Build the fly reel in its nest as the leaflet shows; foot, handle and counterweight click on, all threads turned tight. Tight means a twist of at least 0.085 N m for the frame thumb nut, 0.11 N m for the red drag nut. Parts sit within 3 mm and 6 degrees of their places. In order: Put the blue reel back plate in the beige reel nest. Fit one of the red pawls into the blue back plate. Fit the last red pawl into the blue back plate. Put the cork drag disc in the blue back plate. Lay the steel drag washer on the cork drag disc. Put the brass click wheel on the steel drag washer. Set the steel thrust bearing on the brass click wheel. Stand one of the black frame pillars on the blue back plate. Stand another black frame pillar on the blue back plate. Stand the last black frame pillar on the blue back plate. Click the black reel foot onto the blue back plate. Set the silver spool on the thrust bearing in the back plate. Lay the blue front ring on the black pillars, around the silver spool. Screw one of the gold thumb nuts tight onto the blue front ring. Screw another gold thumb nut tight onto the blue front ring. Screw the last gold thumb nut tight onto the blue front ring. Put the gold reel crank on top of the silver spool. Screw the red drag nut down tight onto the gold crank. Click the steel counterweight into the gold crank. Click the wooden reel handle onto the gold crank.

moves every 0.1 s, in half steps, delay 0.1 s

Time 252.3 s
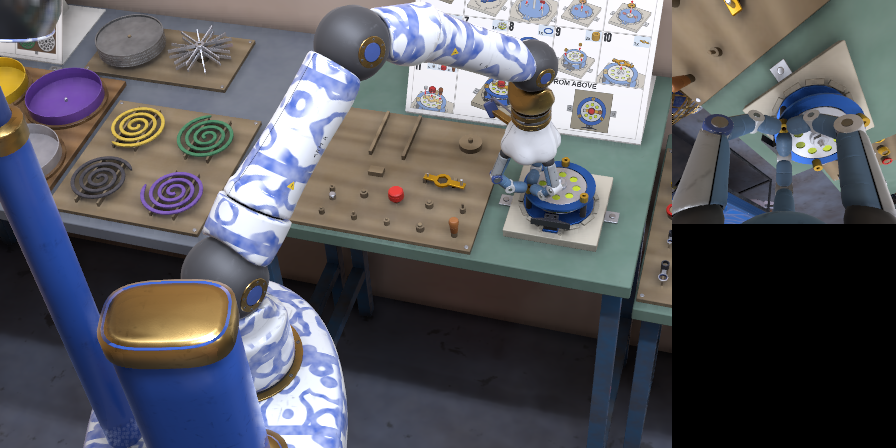C546 R543820568500600500600500500008t500488632i511506632m490506632e482715534

R500500502500620502500
R500500500502620500500
R500500500500620500500
R500500500500622500500
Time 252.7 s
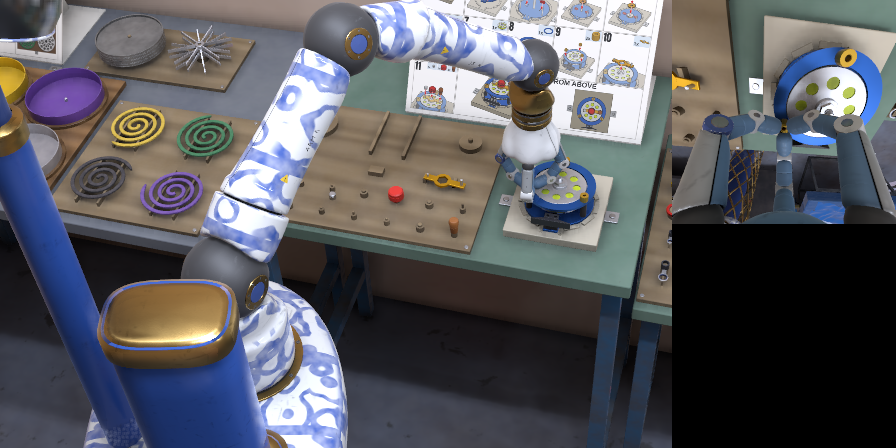C546 R543820568500600500564501423008t500488632i511506632m490506632e478717539

R500502500500620500500
R500500500500620500500
R500500500500620500500i493496496m505495496
R500500500500616500500t500504498i495497497m504496497
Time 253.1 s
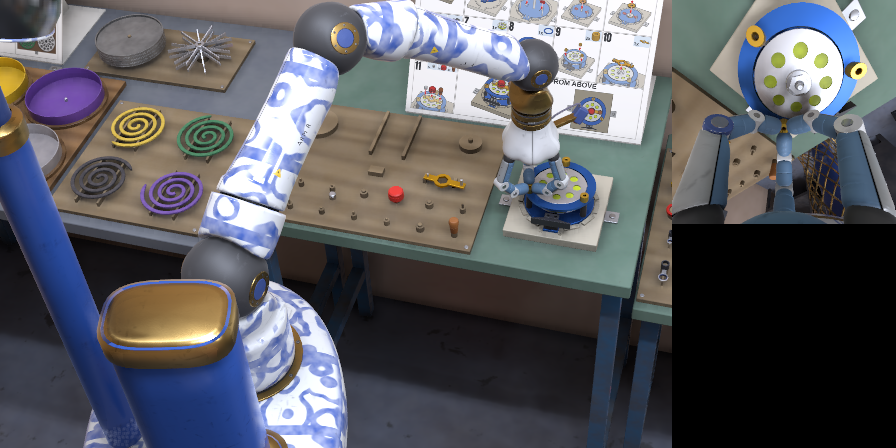C546 R543820568500600500483500401008t500488632i510506632m490506632e474720544

R500502500500596500500t500501499i498499499m501499499
R500502500500566500500t500499500i501500500m500501500
R500502500500514500500t500498500i502501500m499501500
R500502500500464500500t500498500i502501500m498501500
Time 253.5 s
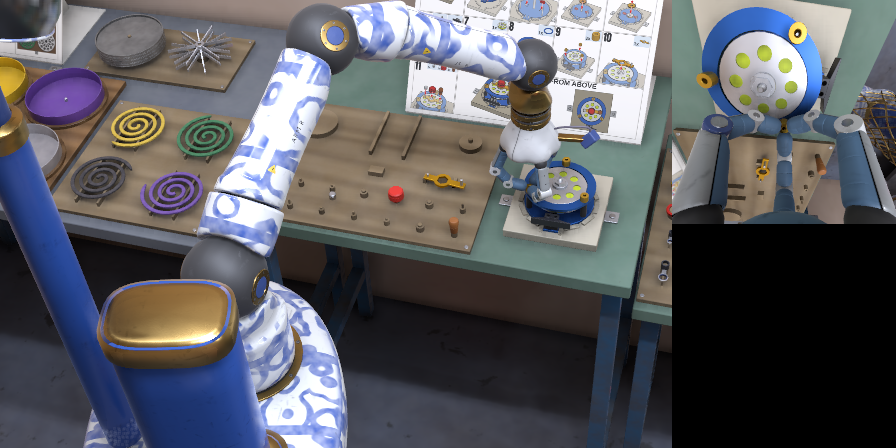C546 R543820568500600500431500428009t500487632i511506633m490507632e471723548

R500500498500420500500t500497500i502502500m497501500
R500500500500394500500i502501500m497501500
R500498500500382500500t500498500
R500500500498380498500
